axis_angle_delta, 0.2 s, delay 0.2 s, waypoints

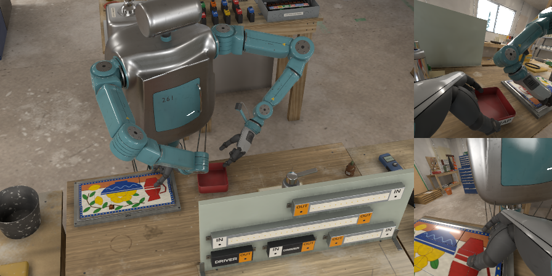R 279 -180 34, -19 -69 -70, -93 35 -9, 42, tips 15 7 125, 15 86 125, 6 43 74. L 367 65 89, -32 -69 -65, -91 42 0, 50, tips 15 -2 124, 15 -91 125, 6 -43 74. Base. Camera 1487 -682 1381, -64 38 -67, 52 85 -1

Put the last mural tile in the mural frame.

right position: -0.5 -0.4 4.3; rotation: -0.03 0.04 -1.00 8.1; gripper: 5.0; thumb: 0.0 -0.5 0.0; index: 0.0 0.4 0.0; middle: 0.0 0.0 -0.1
left position: 0.0 0.0 0.0; rotation: -0.31 -0.12 0.94 0.4; gripper: 5.0; thumb: 0.0 0.0 0.0; index: 0.0 0.0 0.0; middle: 0.0 -0.1 0.0
base: 0.0 0.0 0.0
